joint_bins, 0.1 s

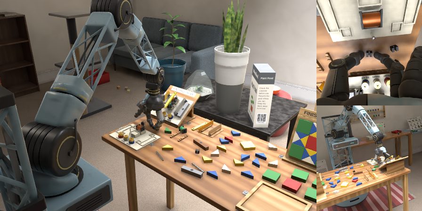R joints -22 46 0 94 3 39 -63, 727 281 25, 1 4 -100, 14 99 4, 25, tips 0 -26 176, 30 122 159, 0 23 178, -30 125 157. Torso joints 434. Base. Camera -212 -713 754, 64 65 -41, 71 -71 -2

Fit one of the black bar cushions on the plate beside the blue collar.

128 128 128 128 128 128 128 39 128 130 128 128 128 128 128 127 128 128 128 128 128 128 128 128
